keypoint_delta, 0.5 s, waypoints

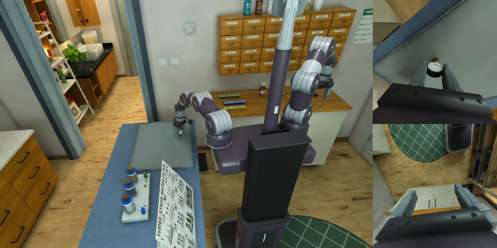R 721 686 1132, 0 100 0, -99 0 -11, 94. L -113 1032 1321, -8 99 7, -65 0 -76, 38. Base. Camera 1111, -4 59 81, 100 6 0

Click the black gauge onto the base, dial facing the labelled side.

R500500499499499500499499500 L430466340526501521467501469 B500500500
